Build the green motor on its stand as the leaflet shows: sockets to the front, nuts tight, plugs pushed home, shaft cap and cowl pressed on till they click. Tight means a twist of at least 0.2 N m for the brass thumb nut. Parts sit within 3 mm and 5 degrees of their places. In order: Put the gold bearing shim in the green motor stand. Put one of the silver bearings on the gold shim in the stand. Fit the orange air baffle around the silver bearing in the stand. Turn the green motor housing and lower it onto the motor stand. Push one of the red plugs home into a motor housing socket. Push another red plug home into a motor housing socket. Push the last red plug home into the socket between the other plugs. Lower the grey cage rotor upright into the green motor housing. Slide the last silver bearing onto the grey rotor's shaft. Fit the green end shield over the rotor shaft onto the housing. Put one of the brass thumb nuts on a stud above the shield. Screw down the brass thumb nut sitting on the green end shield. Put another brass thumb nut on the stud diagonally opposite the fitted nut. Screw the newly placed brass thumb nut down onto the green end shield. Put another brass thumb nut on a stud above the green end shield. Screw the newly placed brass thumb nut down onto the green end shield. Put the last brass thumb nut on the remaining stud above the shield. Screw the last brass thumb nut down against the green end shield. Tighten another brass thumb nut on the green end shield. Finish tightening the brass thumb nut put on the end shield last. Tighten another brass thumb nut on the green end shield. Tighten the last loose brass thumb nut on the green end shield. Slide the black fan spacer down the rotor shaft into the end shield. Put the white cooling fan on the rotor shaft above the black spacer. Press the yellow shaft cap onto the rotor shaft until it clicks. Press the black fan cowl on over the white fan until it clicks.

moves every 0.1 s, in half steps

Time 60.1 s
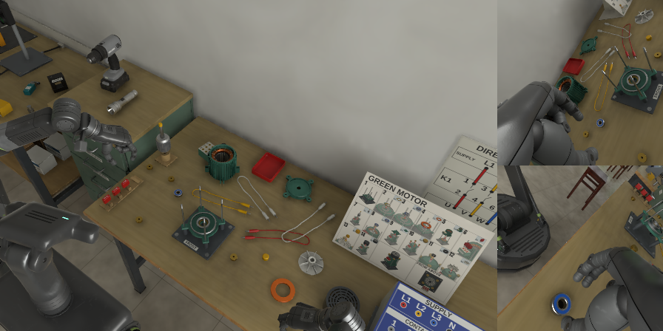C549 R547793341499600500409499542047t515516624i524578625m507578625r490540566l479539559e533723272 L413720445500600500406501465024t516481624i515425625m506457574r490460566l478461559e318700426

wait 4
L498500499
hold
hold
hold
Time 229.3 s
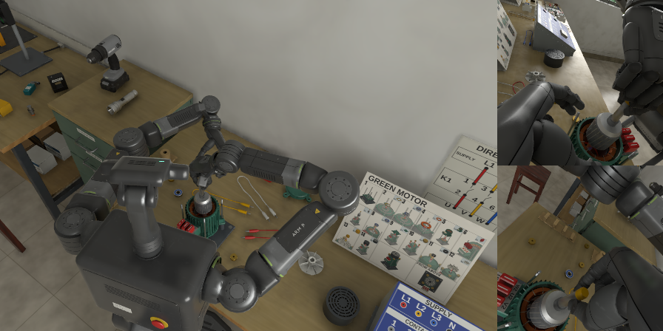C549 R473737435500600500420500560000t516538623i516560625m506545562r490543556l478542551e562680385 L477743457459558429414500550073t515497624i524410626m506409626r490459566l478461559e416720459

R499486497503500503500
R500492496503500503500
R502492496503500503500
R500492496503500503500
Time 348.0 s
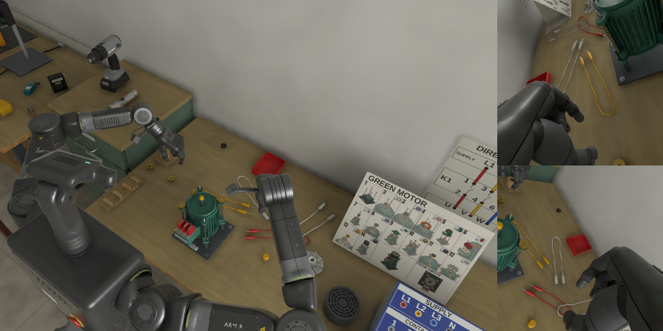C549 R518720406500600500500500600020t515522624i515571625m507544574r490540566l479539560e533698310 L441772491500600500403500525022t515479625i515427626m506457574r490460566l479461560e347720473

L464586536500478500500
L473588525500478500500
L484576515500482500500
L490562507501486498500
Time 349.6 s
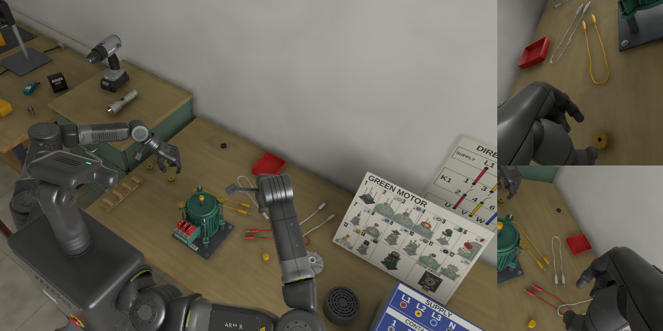C549 R518720406500600500500500600020t515522624i515571625m507544574r490540566l479539560e533698310 L436793496500600500400500509022t515479625i515427626m506457574r490460566l479461560e342729472

L493544497498498499500
L494554495e505518498
L496544498
L498526499
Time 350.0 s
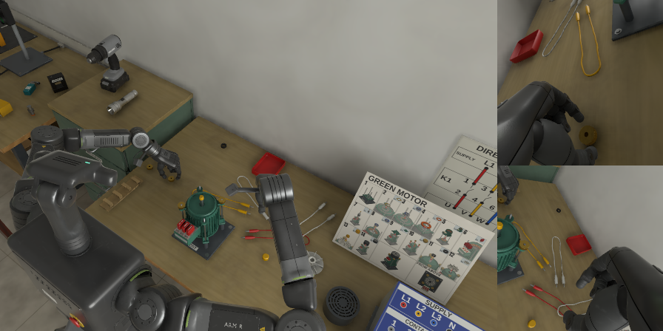C549 R518720407500600500500500600020t515522624i515571625m507544574r490540566l479539560e533698310 L435802496500600499400500509022t515479625i515427626m506457574r490460566l479461560e343732471

hold
hold
hold
Lt500494500i500506500
hold
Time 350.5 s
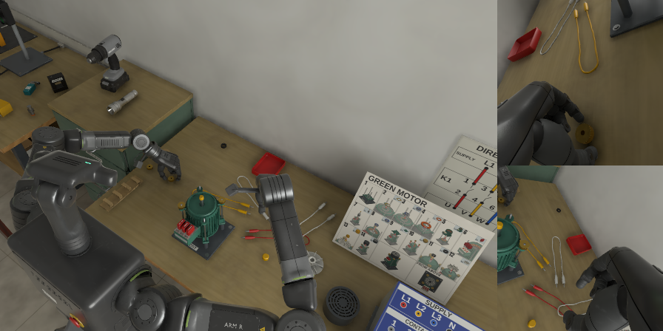C549 R518720406500600500500500600020t515522624i515571625m507544574r490540566l479539560e533698310 L435804496500600499400500509021t515478625i515429626m506457574r490460566l479461560e344733471

Lt500494500i500506500
Lt500495500i500506500
Lt500495500i500506500
Lt500495500i500507500
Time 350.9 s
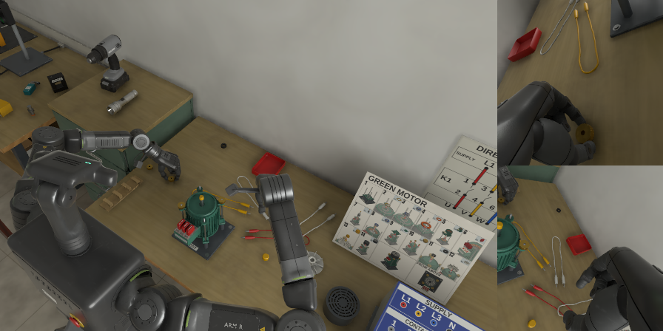C549 R518720406500600500500500600020t515522624i515571625m507544574r490540566l479539560e533698310 L435804496500600499400500509011t515472625i515435626m506457574r490460566l479461560e344733471

Lt500497499i500505499r500500499
Lt500493498i501508497m500500497r500500497l500500498
L498500499
Lt501489497i502510497m500500497r500500497l500500497
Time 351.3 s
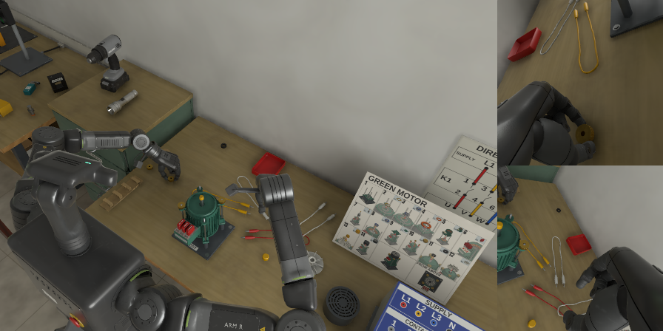C549 R518720406500600500500500600020t515522624i515571625m507544574r490540566l479539560e533698310 L435804496500600499400500509010t515472625i515437625m506456572r490460564l479461558e344733471

Lm500500497r500500497
Li501509498m500500497r500500497l501499498
Lt500490498m500500497r500500497l501499498
L501484498
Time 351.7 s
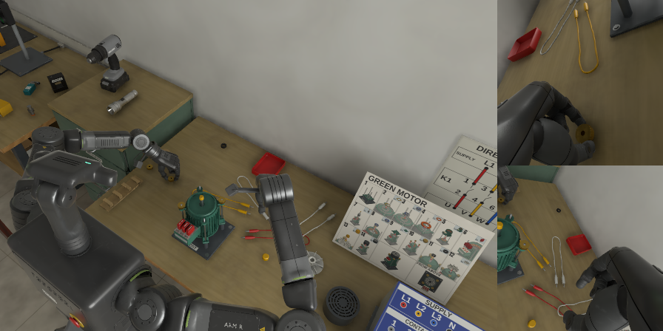C549 R518720406500600500500500600020t515522624i515571625m507544574r490540566l479539560e533698310 L435804496500600499400500509010t515471625i515437626m507456568r490460560l479460555e344733471

L501460498m500500497r500499497l500500498
L508436488
L524426467
L537424447t501490498m500499498r499499499l500499499
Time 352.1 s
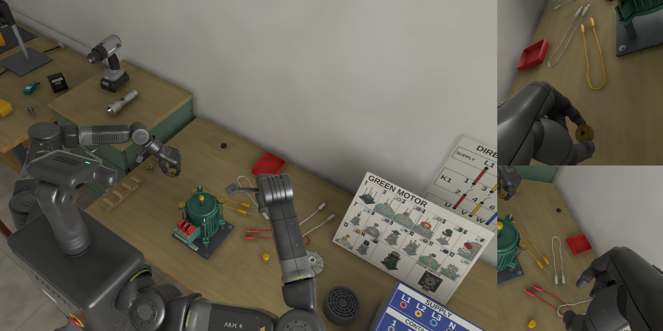C549 R518720407500600500500500600020t515522624i515571625m507544574r490540566l479539560e533698310 L439791492500600499400501509010t515471625i515437626m507456566r490459558l479460553e343729472

L545422439e518460508
L545424439
L546422437500502500500
L544426437
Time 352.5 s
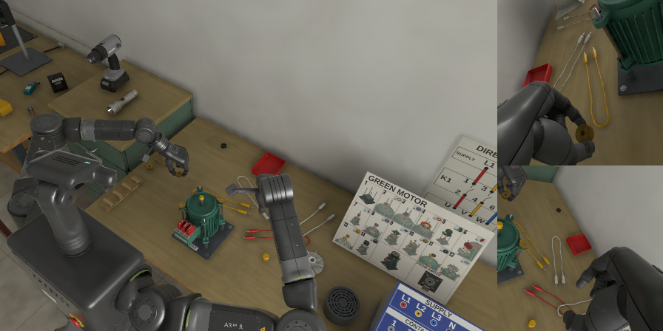C549 R518720406500600500500500600020t515522624i515571625m507544574r490540566l479539560e533698310 L448776479500600500400500509010t515471625i515437626m507455565r490458558l478459553e347721473

L545422439
L544424441e539458507
L545424439500500500500
L544426437
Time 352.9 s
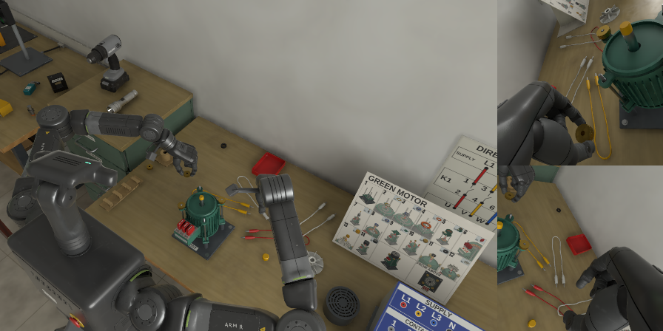C549 R518720406500600500500500600020t515522624i515571625m507544574r490540566l479539560e533698310 L458760467500600500400500509010t515471625i515437626m507455565r490458558l478459553e355713475

L546426437
L548434434
L550448433
L540476446
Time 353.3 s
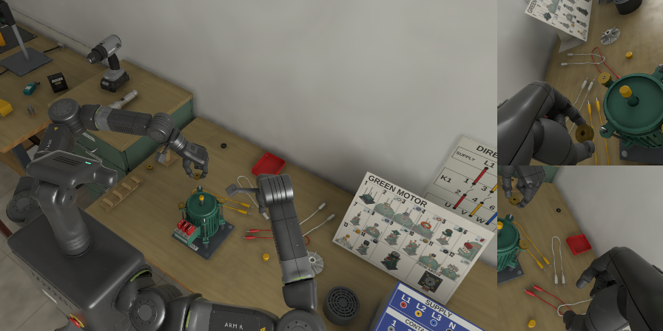C549 R518720406500600500500500600020t515522624i515571625m507544574r490540566l479539560e533698310 L469748453500600500400500509010t515471625i515437626m507455565r490458558l478459553e367706475

L519516472e528494497
L502532490e506508501
L496520498
hold
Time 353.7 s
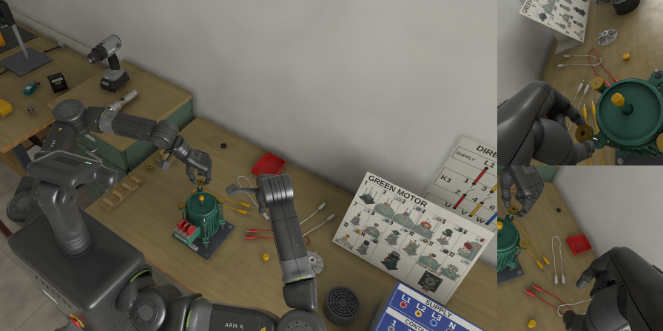C549 R518720406500600500500500600020t515522624i515571625m507544574r490540566l479539560e533698310 L470753451500600500400500509010t515471625i515437626m507455565r490458558l478459553e371706474

hold
L498498499502500501500
hold
L496498500
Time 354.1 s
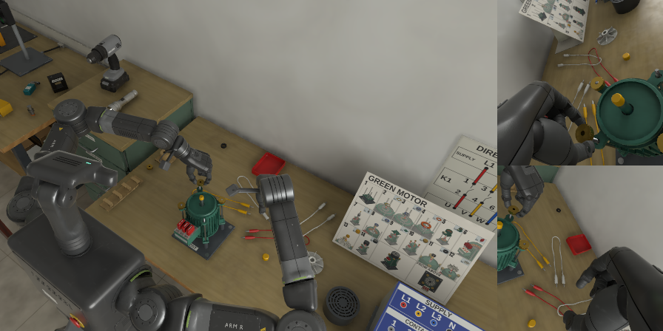C549 R519720406500600500500500600020t515522624i515571625m507544574r490540566l479539560e533698310 L471753451499600500400499509010t515471625i515437626m507455565r490458558l478459553e371706474

L495500502
L492502503
L492506503
L495508502
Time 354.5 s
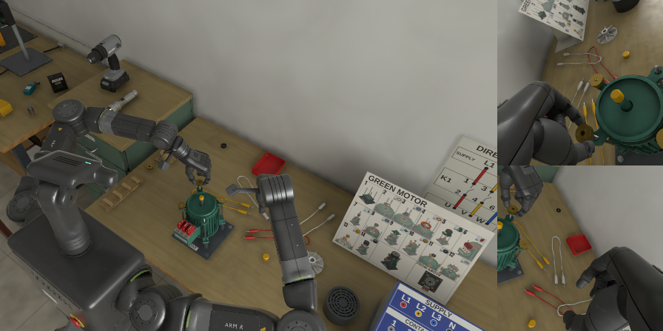C549 R519720406500600500500500600020t515522624i515571625m507544574r490540566l479539560e533698310 L470754452499600500400499509010t515471625i515437626m507455565r490458558l478459553e370706474

L496508500
L496508498
L496508498
L498508499
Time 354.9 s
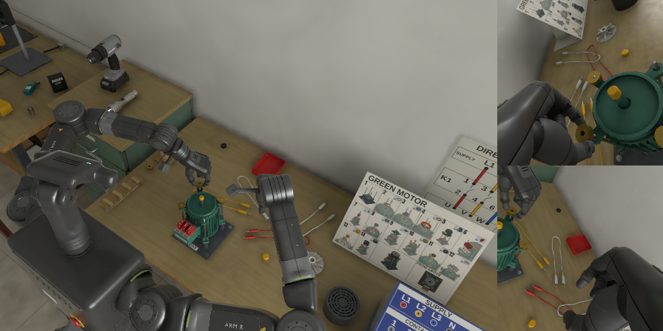C549 R519720406500600500500500600020t515522624i515571625m507544574r490540566l479539560e533698310 L470756452499600500400499509010t515471625i515437626m507455565r490458558l478459553e370708475

L498508499
L498508499
L498510499
L497510501
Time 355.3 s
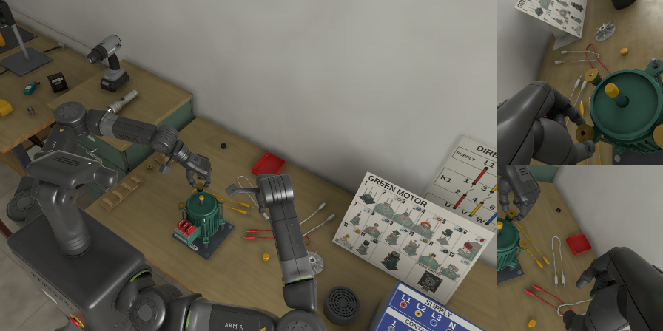C549 R518720406500600500500500600020t515522624i515571625m507544574r490540566l479539560e533698310 L470759452499600500400499509010t515471625i515437626m507455565r490458558l478459553e370709475

L496506500
L498498499
L497496501
L497498501
hold
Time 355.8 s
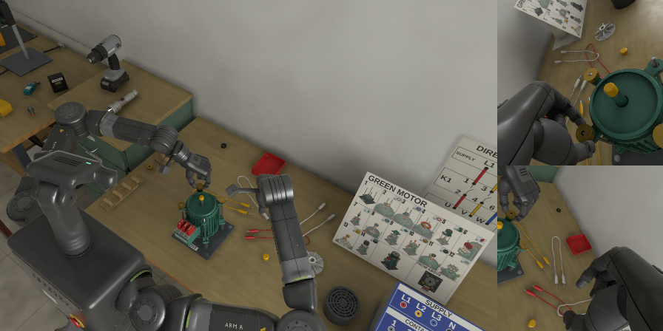C549 R519720406500600500500500600020t515522624i515571625m507544574r490540566l479539560e533698310 L470759452499600500400499509010t515471625i515437626m507455565r490458558l478459553e370709475

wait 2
Lt501492498i501507498
Lt500497499i500502499
Lt500501500i500499500
Lt500501500i500499500
Lt500502500i500498500
Lt500502500i500498500
Lt500505500i500494500m500500502r500500501l500500501
Li500494500m500501505r500502503
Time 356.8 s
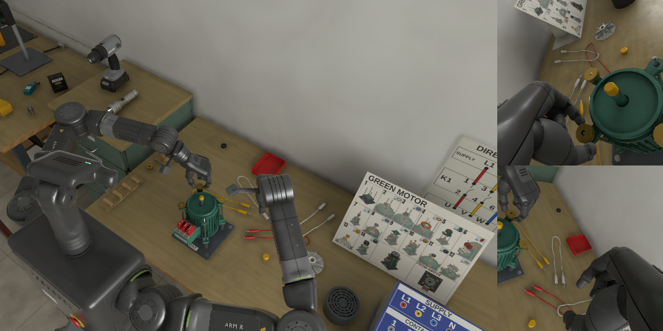C549 R519720406500600500500500600020t515522624i515571625m507544574r490540566l479539560e533698310 L470759452499600500400499509016t515475625i515433626m507455565r490458558l478459553e370709475

Lm500500504r501503504l501503503
Lt500501499i500499499m500500506r500501505l501502504
Lm500500505r500499504
Lt500499500r500499503
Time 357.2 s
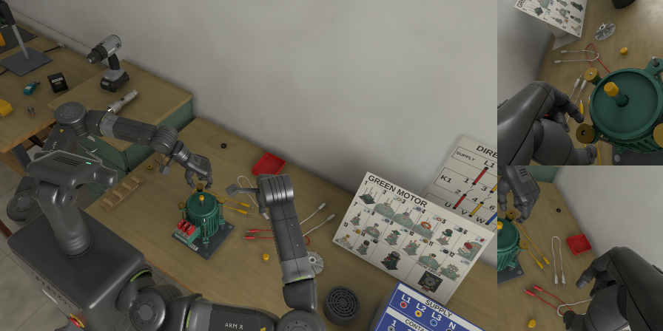C549 R519720406500600500500500600020t515522624i515571625m507544574r490540566l479539560e533698310 L470759452499600500400499509020t515478624i515429625m507456572r490460563l479461557e370709475

Lr500500502l500500502
Lm500500501r500500502
Ll500500502
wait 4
L496498500
hold
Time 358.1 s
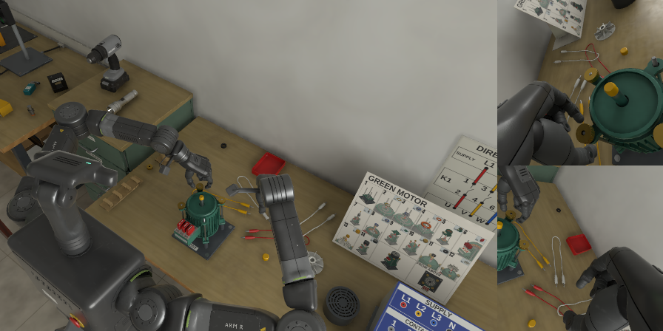C549 R519720406500600500500500600020t515522624i515571625m507544574r490540566l479539560e533698310 L470759452499600500400499509019t515477625i515429625m507456574r490460566l478461560e370709475

hold
hold
L496496518499500497500
L493496530
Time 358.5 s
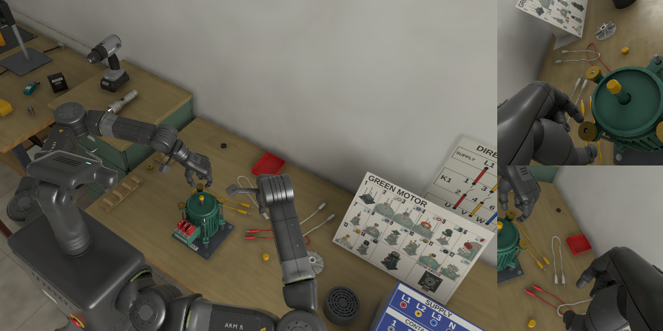C549 R519720406500600500500500600020t515522624i515571625m507544574r490540566l479539560e533698310 L469759454500600500400500509019t515477625i515429625m507456574r490460566l478461560e369710475

L480496511
L466496478
L464496458
L468498455i501504500
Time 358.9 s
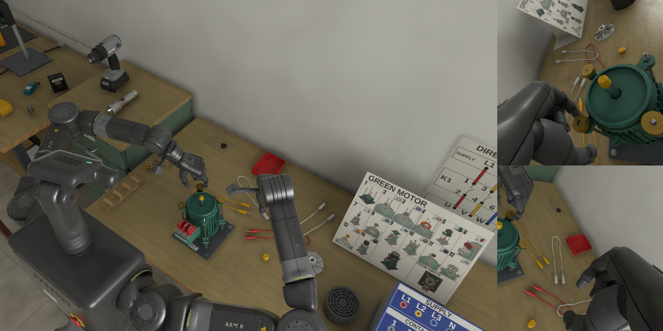C549 R519720406500600500500500600020t515522624i515571625m507544574r490540566l479539560e533698310 L465758450501600500400501509025t515477625i513419626m507456574r490460566l478461560e365710475

L461500469i502512500
L456500495i502513499
L479500521i501508499e478496499
L511500538i500501500
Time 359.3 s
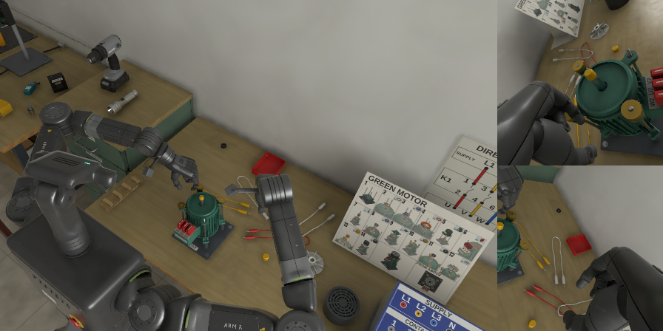C549 R518720406500600500500500600020t515522624i515571625m507544574r490540566l479539560e533698310 L459758450501600500400501509018t515477625i516433625m507456574r490460566l478461560e359710475

L529498544i499498500
L529500542i499494501
L536500527i498487502
L538502504i498487502
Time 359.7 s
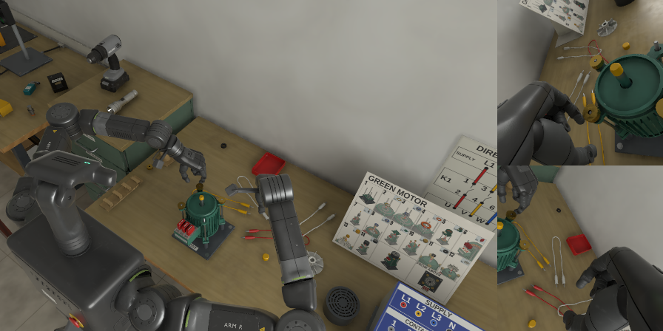C549 R518720406500600500500500600020t515522624i515571625m507544574r490540566l479539560e533698310 L466759457501600500400501509019t515477625i515429625m507456574r490460566l478461560e364710475

L514498480i499496501
L483496464i500501500
L470496456
L468498455i501505499e485492500
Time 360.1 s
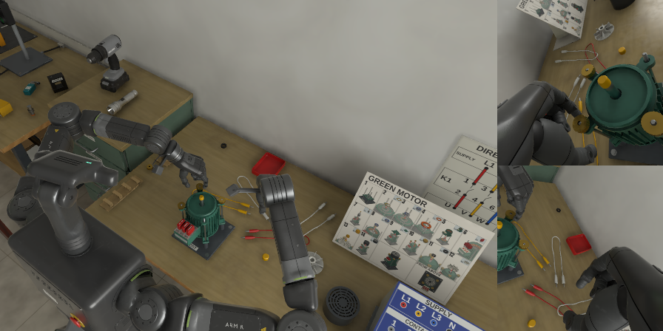C549 R519720406500600500500500600020t515522624i515571625m507544574r490540566l479539560e533698310 L465758450501600500400501509025t515477625i514419626m507456574r490460566l478461560e365710475

L459500468i502511499e474492499
L456500495i502513499
L481500522i501509499
L511500538i500502500
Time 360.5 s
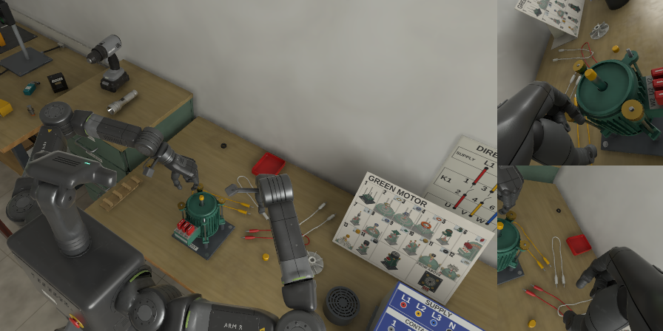C549 R518720406500600500500500600020t515522624i515571625m507544574r490540566l479539560e533698310 L459758450501600500400501509018t515477625i516433625m507456574r490460566l478461560e359709475

L527498543i499498500
L528498541i499493501
L536500527i498487502
L540502505i498487502
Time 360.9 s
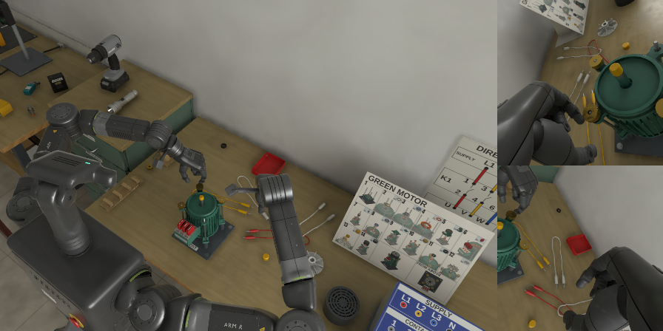C549 R518720406500600500500500600020t515522624i515571625m507544574r490540566l479539560e533698310 L466759457501600500400501509019t515477625i515429625m507456574r490460566l478461560e364711475

L514498480i499496501
L483496464i500501500e489488500
L468496455
L467498457i501505499
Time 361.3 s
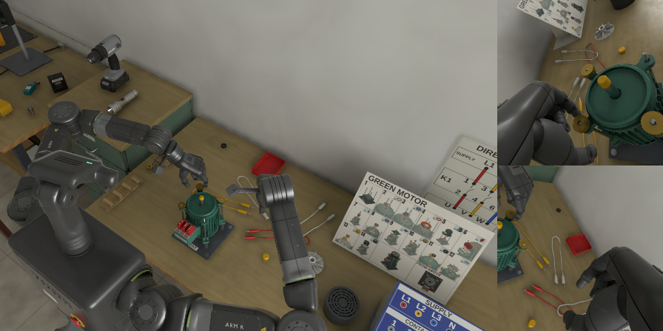C549 R519720406500600500500500600020t515522624i515571625m507544574r490540566l479539560e533698310 L465758450501600500400501509025t515477625i513418626m507456574r490460566l478461560e365709475

L461500469i502512499
L458500496i502514499
L479500521i501510499
L509498537i500502500
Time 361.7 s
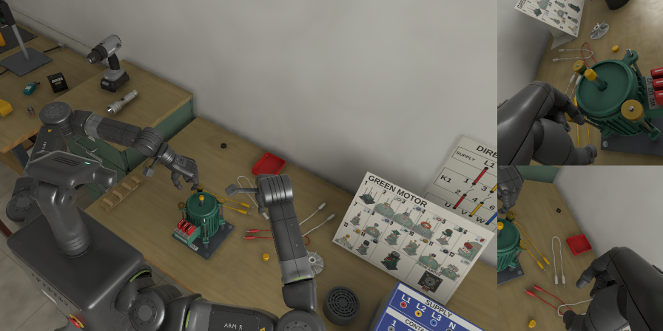C549 R518720406500600500500500600020t515522624i515571625m507544574r490540566l479539560e533698310 L459759450501600500400501509017t515477625i516433625m507456574r490460566l478461560e359709475

L527498543i500497500
L529498542i499494501
L536500527i498488502e533496500
L538502504i498487502
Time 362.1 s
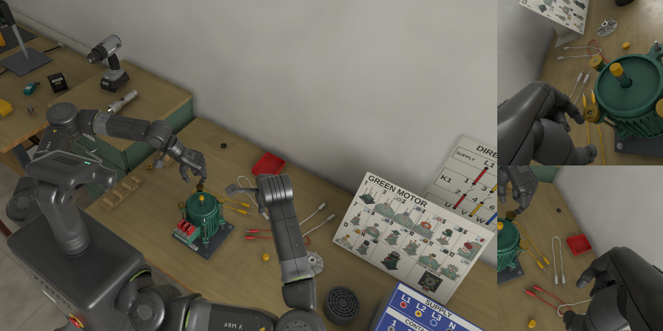C549 R518720406500600500500500600020t515522624i515571625m507544574r490540566l479539560e533698310 L466759457500600500400500509019t515477625i515429625m507456574r490460566l478461560e364710475

L514498480i499497501
L483496464i500501500
L470496456
L467498457i501505499
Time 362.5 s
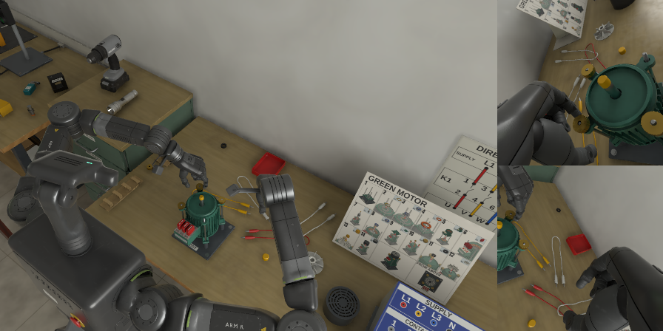C549 R519720406500600500500500600020t515522624i515571625m507544574r490540566l479539560e533698310 L465758450501600500400501509025t515477625i513419626m507456574r490460566l478461560e365709475

L459500468i502512499
L457500494i502514499
L479500521i501510499
L509498537i500501500
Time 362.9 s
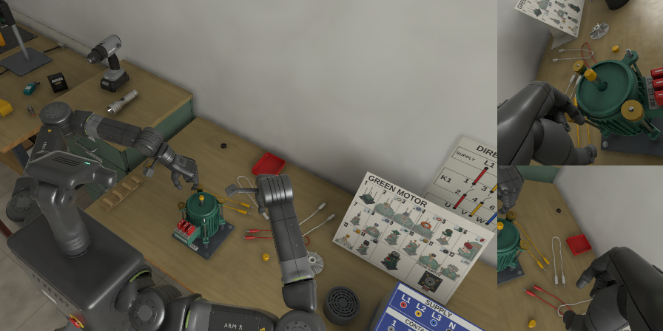C549 R518720406500600500500500600020t515522624i515571625m507544574r490540566l479539560e533698310 L459758450501600500400501509017t515477625i516433625m507456574r490460566l478461560e359709475

L526498545i500497500e520498500
L529500542i499494501e520496500
L536500527i498488502
L538502504i498488502
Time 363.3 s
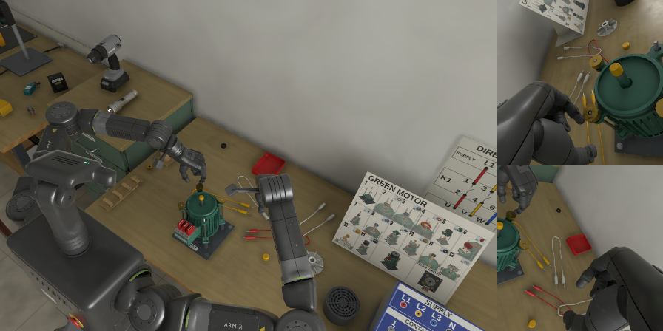C549 R518720406500600500500500600020t515522624i515571625m507544574r490540566l479539560e533698310 L466759457500600500400500509019t515477625i515429625m507456574r490460566l478461560e364709475

L514498480i499497500
L486496463i500501500
L470496456
L465498456i501504500
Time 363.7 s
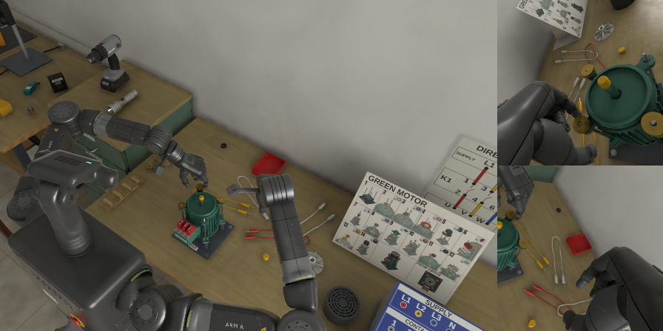C549 R519720406500600500500500600020t515522624i515571625m507544574r490540566l479539560e533698310 L465758450501600500400501509024t515477625i513419626m507456574r490460566l478461560e365709475

L459500470i502511499
L459500494i502513499
L479500521i501510499
L509500537i500502500
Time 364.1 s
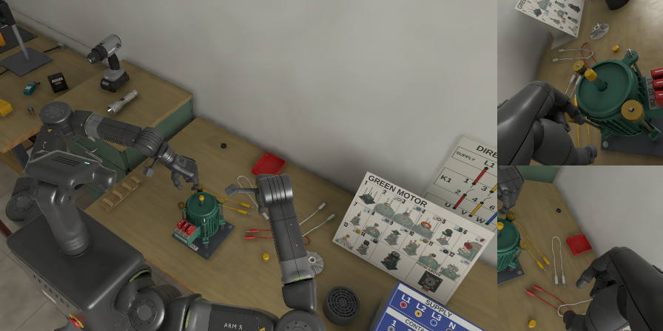C549 R518720406500600500500500600020t515522624i515571625m507544574r490540566l479539560e533698310 L459758450501600500400501509018t515477625i516433625m507456574r490460566l478461560e359709475

L526498545i500498500e517500501
L529498542i499494501e517498501
L536500527i498488502
L538500504i498487502
